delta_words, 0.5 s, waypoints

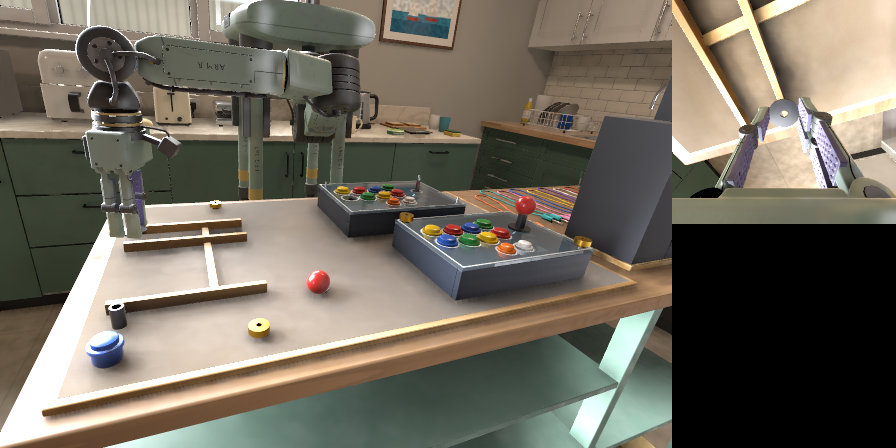R -313 242 549, 0 100 0, 3 0 -100, 36. Base. Camera 305, 3 38 93, 100 -8 0

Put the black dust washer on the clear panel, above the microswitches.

R right 104 up 27 away 55 cw 30 close 9 B499500500
